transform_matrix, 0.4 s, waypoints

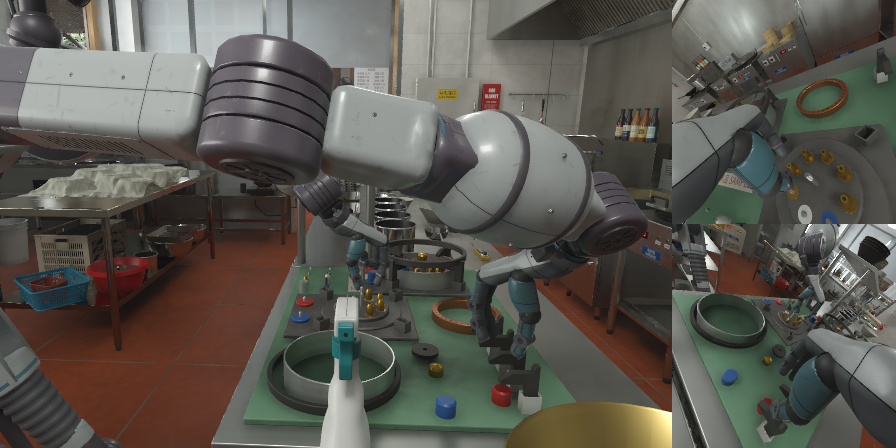R 853 -188 128, -1 2 -100, -38 92 2, 45, tips 21 25 154, 30 91 155, 6 91 155. L 700 198 88, 3 1 -100, -92 -40 -3, 16, tips 21 -32 153, 23 -83 155, 9 -55 84. Camera 530 -849 466, 8 97 -22, 100 -9 1
right matrix: -0.924 -0.383 -0.007 0.853 -0.383 0.923 0.018 -0.188 0.000 0.019 -1.000 0.128; gripper: 0.045; thumb: 0.021 0.025 0.154; index: 0.030 0.091 0.155; middle: 0.006 0.091 0.155
left matrix: 0.396 -0.918 0.028 0.700 -0.918 -0.395 0.008 0.198 0.004 -0.028 -1.000 0.088; gripper: 0.016; thumb: 0.021 -0.032 0.153; index: 0.023 -0.083 0.155; middle: 0.009 -0.055 0.084

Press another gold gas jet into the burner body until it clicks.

right matrix: -0.924 -0.383 -0.007 0.853 -0.383 0.924 0.017 -0.188 0.000 0.019 -1.000 0.128
left matrix: 0.395 -0.919 -0.001 0.695 -0.919 -0.395 -0.002 0.197 0.001 0.001 -1.000 0.091; gripper: 0.015; index: 0.022 -0.084 0.155; middle: 0.009 -0.054 0.091
